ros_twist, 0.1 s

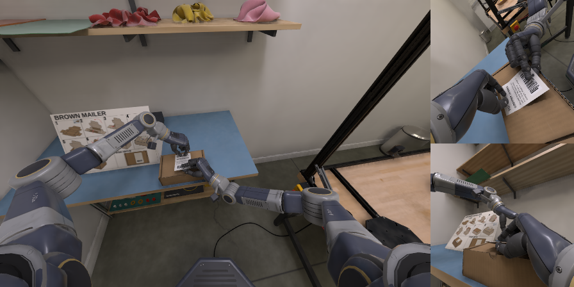R 496 139 896, 23 93 -28, 61 9 79, 0, tips 15 34 124, 16 53 126, 6 45 63, -10 43 56, -22 42 51. L 578 161 885, 1 0 -100, -19 98 0, 0, tips 15 -37 124, 16 -56 125, 6 -44 74, -10 -40 67, -22 -39 60. Base. Head 0 45. Camera 114 0 1428, 71 0 -71, 0 -100 0

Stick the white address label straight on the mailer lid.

right_twist: {linear: {x: 0.000, y: 0.000, z: 0.000}, angular: {x: 0.00, y: 0.00, z: 0.00}}
right_gripper: {position: 0.016}
right_thumb: {thumb_x: -0.005, thumb_y: -0.022, thumb_z: 0.001}
right_index: {index_x: -0.012, index_y: 0.006, index_z: 0.004}
right_middle: {middle_x: 0.000, middle_y: -0.013, middle_z: 0.006}
right_ring: {ring_x: 0.000, ring_y: -0.013, ring_z: 0.004}
right_little: {little_x: -0.011, little_y: 0.008, little_z: -0.008}
left_twist: {linear: {x: 0.000, y: 0.000, z: 0.000}, angular: {x: 0.00, y: 0.00, z: 0.00}}
left_gripper: {position: 0.000}
left_thumb: {thumb_x: 0.010, thumb_y: -0.021, thumb_z: -0.010}
left_index: {index_x: 0.011, index_y: 0.036, index_z: -0.006}
left_middle: {middle_x: 0.000, middle_y: 0.000, middle_z: 0.000}
left_ring: {ring_x: 0.001, ring_y: -0.002, ring_z: -0.014}
left_little: {little_x: -0.003, little_y: 0.001, little_z: -0.013}
cmd_vel: {linear: {x: 0.000, y: 0.000}, angular: {z: 0.00}}
head: {pan: 0.00, tilt: 0.00}
